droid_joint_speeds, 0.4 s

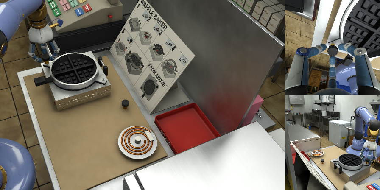R joints -26 29 31 83 -15 73 158, 393 369 129, 0 0 -100, -16 -99 0, 38, tips 0 -27 146, 23 13 147, -23 13 146. Torso joints 480. Base. Camera 256 -578 938, 37 56 -74, 88 -46 8

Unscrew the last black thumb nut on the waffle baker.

[0.01, 0.00, 0.01, 0.00, -0.01, 0.00, 0.00, 0.81, 0.000, 0.021, 0.000, -0.012, -0.007, 0.000, 0.011, -0.004, 0.000, 0.000, 0.000, 0.000, 0.000]
